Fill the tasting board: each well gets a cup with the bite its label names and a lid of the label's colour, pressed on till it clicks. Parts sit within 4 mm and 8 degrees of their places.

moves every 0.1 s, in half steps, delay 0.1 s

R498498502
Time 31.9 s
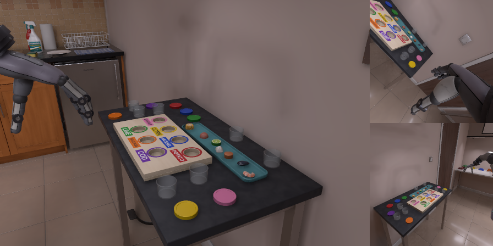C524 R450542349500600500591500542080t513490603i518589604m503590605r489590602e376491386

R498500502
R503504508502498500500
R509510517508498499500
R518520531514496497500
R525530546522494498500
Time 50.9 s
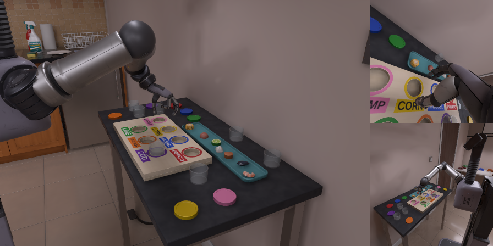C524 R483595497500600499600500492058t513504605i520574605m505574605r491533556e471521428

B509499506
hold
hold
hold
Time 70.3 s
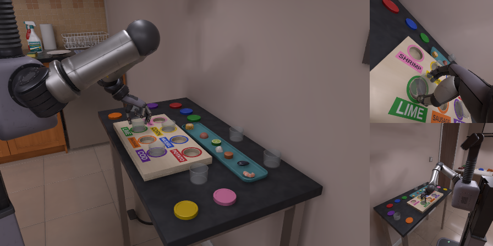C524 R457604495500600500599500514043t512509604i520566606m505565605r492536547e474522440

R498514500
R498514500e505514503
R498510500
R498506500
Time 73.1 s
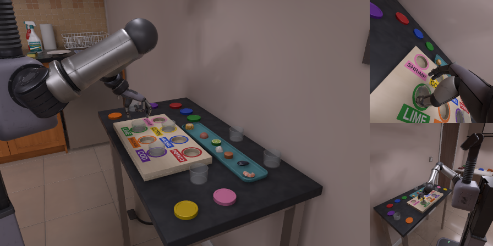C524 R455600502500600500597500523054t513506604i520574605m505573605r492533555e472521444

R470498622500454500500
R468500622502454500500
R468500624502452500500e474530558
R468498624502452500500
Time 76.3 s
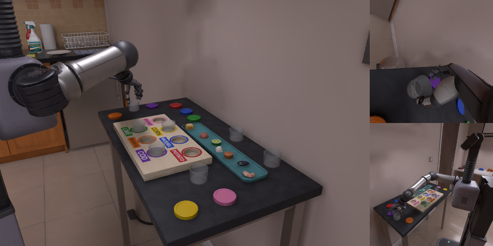C524 R441605563500600500551500586056t513505604i520573605m505574605r492533555e453539474

R498514500
R498514500
R500514500t500504500i500496500m500496500
R500512498t500505500i500495500m500495500
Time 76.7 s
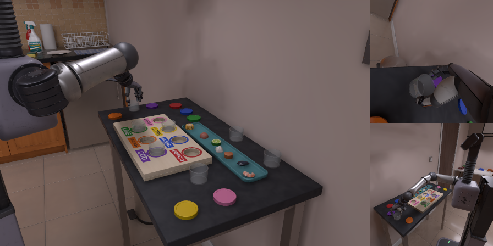C524 R441608563500600500551500586056t513505604i520573605m505574605r492533555e453540475

R500508498t500505500i500495500m500495500
Rt500505500i500495500m500495500
R498502498t499500500i500499500m500495500
Rt500499500i500501500m500495500
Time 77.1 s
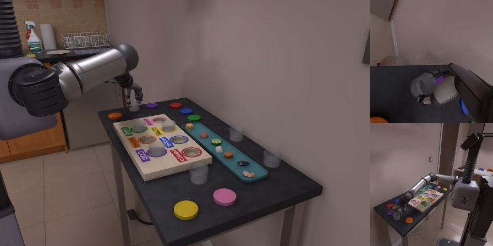C524 R441609563500600500551500586046t513509604i520569605m505568605r492533555e453541475

Rt500504500i500498500m500499500
Rt501510499i500496499m500498499r500501499
Rt501515499i499494500m500497499r500500497
R500496500t501513499m500496499
R500482500i499493500m500494499r500500498
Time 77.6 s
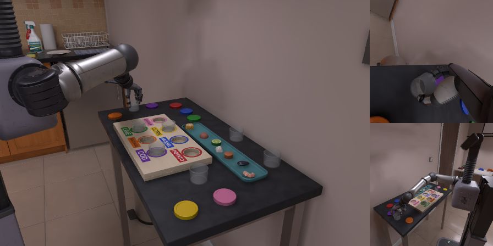C524 R441609563500600500551500586044t513511604i520568605m505567605r492534554e453541475

R505464493r500500498
R519446470r500500498
R538440442
R558450418r500500498
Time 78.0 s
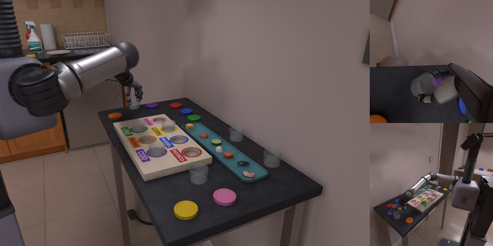C524 R441605562500600500551500586043t513511605i520568606m505566605r492534551e454539473

R569468402e579462408
R574484393
R575492390i500493499r500501498
R575496390
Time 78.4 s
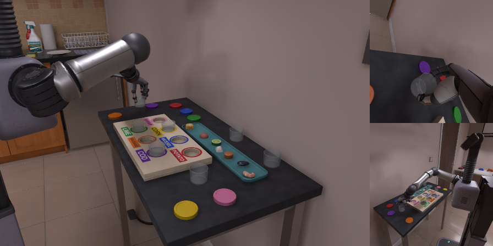C524 R452599548500600501551499586043t513511605i520568606m505566605r492534549e466532460

R575498390
R575500388498500500500
R573500391r500501499e544500384
R564502405
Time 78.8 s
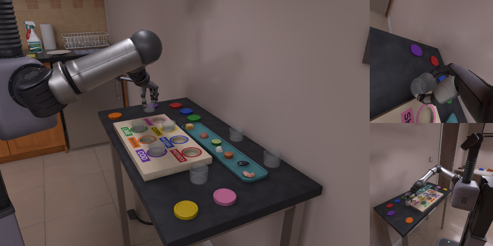C524 R464599531500600501551499586043t513511605i520568605m505566605r492535548e475529443

R551504425
R532510453
R516512477
R504510491
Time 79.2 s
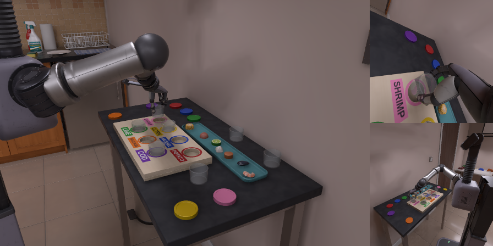C524 R473600518500600500551500586043t513511605i520568605m505566605r492536547e480529429

hold
hold
hold
hold
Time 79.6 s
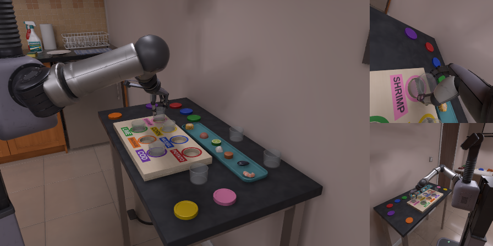C524 R474601516500600500551500586043t513511605i520568605m505566605r492536547e480530428

hold
hold
hold
hold
R496498503
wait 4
R496500501
R494504503
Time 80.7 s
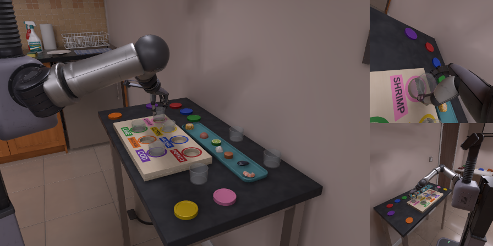C524 R474601517500600500551500586043t513511605i520568605m505566605r492536547e480530428

R494508503
R496512503
R498512500
R498514500
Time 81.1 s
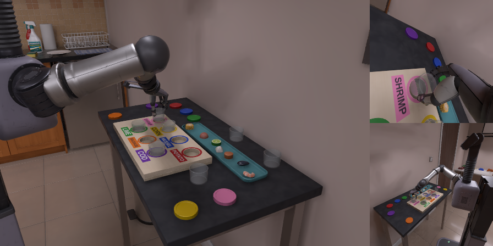C524 R474603517500600500551500586043t513511605i520568605m505566605r492536547e480530429

R498514500
R496514501
R496514501
R498498500
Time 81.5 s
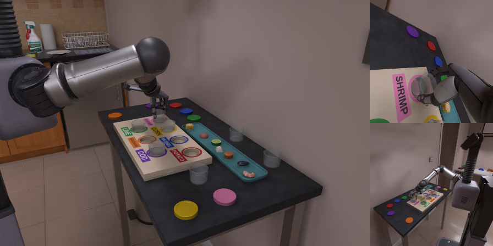C524 R474605517500600500551500586043t512511605i520567605m505566605r492536547e480531429

R496494503
hold
hold
hold
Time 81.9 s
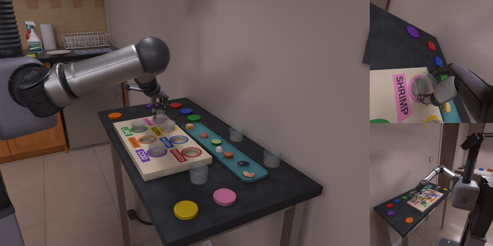C524 R474604517500600500551500586043t513511605i520567605m505566605r492536547e480531429

R498498500
Rt501510499i499495500m500496499
Rt500504500i500498500m500498500
R496496501t500499500i500501500m500501500
R496494501t500498500i500502500m500502500
R496492501t500497500i500503500m500503500
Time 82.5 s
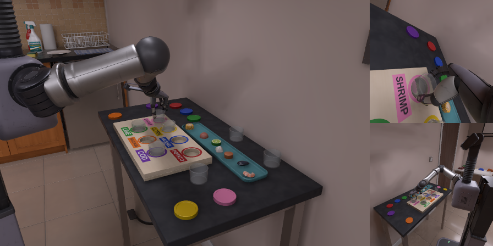C524 R474604517500600500551500586045t512510605i520568605m505567605r492536547e480531429

R498484500t500496500i500504500m500504500
R498474500t500495500i500504500m500506500r500499503
R498466500t500497500r500498505
R498466500r500498506
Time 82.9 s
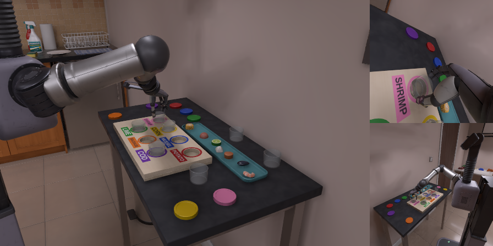C524 R474603517500600500551500586052t512507605i520572605m505571605r492536547e480530429

R498474500r500499505
Rr500500504
hold
hold
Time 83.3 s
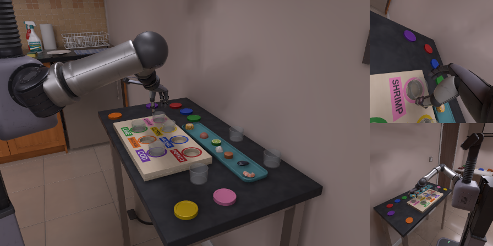C524 R474598517500600500551500586057t512504605i520574605m505574605r492533554e479528428

hold
R511498494500508500500
R528498487500516500500
R554498474500530500500
R573500466500540500500
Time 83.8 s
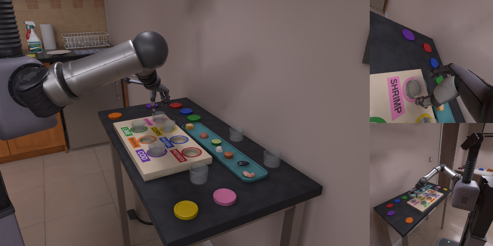C524 R475598516500600500554500584057t512504605i520574605m505574605r492534555e480528427

R584498460500546500500
R588498459500548500500e505510475
R590498457500550498500e506512477
R592500457500550498500
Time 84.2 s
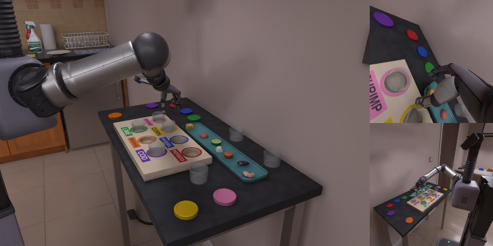C524 R488598511499600500571500570057t512504605i520574605m505574605r492534555e480528423

R592500457500552498500
R592498459500552500500
R592498459500552500500
R592498459500550498500
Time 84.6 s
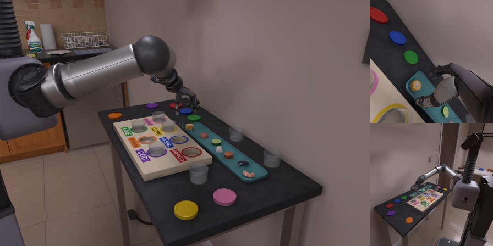C524 R503598504500600500588500547057t512504605i520574605m505574605r492534555e481530420

R592498457500550498500
R592498457500550498500
R590498459500550500500
R590498457500550500500
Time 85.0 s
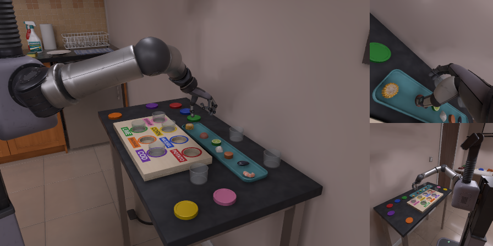C524 R518598497500600500598500521057t512504605i520574605m505574605r492534555e481531421

R590498459500550498500
R590498457500550498500
R590502459500550498500
R588506459500550498500
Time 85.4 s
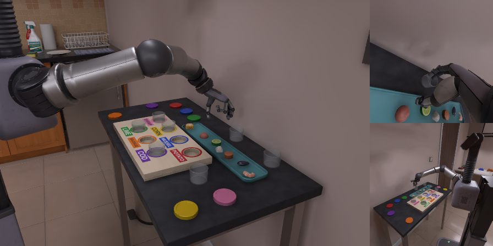C524 R533598490500600500600500494057t512504605i520574605m505574605r492534555e481532424

R573516466500544500500
R552524474500536500500
R530526484
R513522494500512498500
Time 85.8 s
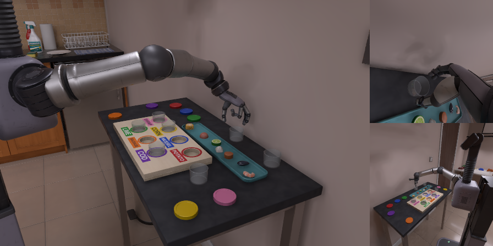C524 R544600485500600500596500471057t512504605i520574605m505574605r492534555e481537430

R504514497
hold
hold
hold
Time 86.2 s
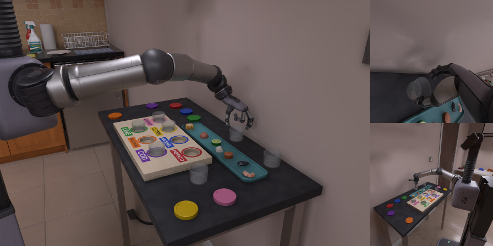C524 R547603484500600500593500464057t512504605i520574605m505574605r492534555e481539432

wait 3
R496500501
R494504501
R492508499
R494510499
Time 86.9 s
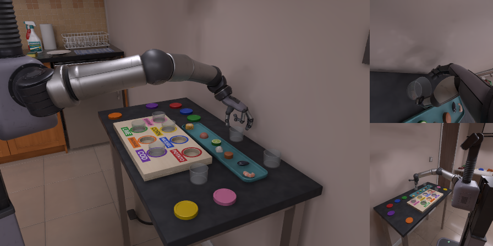C524 R547604484500600500593500464057t512504605i520574605m505574605r492534555e481539433

R494512499
R496512501
R496514501
R498514500
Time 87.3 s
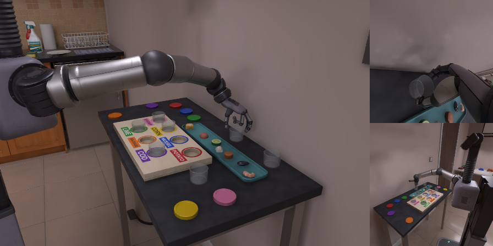C524 R547606484500600500593500464057t512504605i520574605m505574605r492534555e482540432

R498514500
R498512500t500504500i500496500m500495500
R498508500
Rt500504500i500495500m500495500
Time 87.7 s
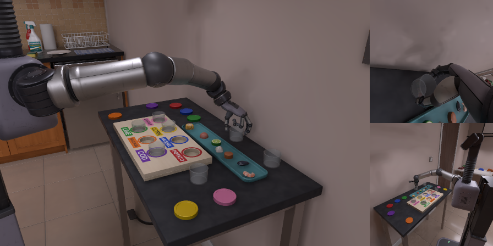C524 R547609484500600500593500464055t512505605i520573605m505573605r492534555e482541433

R498502500t500504500i500495500m500495500
Ri500495500m500495500
Rt500499500i500498500m500499500
Rt500504500i499499500m500499500
Rt501509499i499497499m500497499r500500498
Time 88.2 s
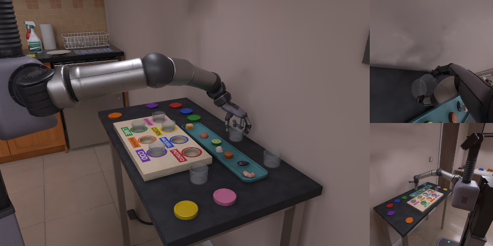C524 R547609484500600500593500464047t512507605i520567606m505568606r492534555e482542433

Rt501513499i499496500m500495499
R496486499t501511499i500495500r500500497
R491464498t500512499i500493500m500493499
R468446494500502500500r500500498
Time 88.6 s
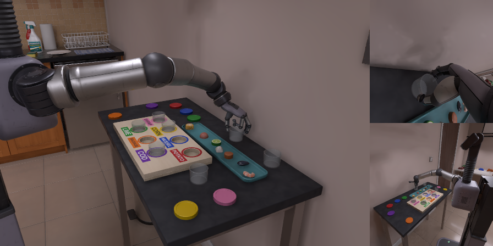C524 R547609484500600500593500464044t513510605i520567606m505567605r492534553e482542433

R432438484500504500500i499493499r500500498e502454445
R396446477500506500500r500500498
R373464471500508500500
R360480467r500500498
